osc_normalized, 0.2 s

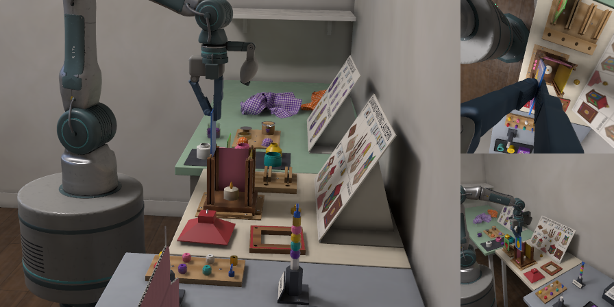R 185 -336 240, 0 0 -100, 62 -78 0, 2. Base. Camera -904 -1454 637, 68 66 -30, 70 -71 1

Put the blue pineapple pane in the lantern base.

[0.001, -0.001, -0.171, 0.000, 0.000, 0.000, 1.00, 0.000, 0.000, 0.000]
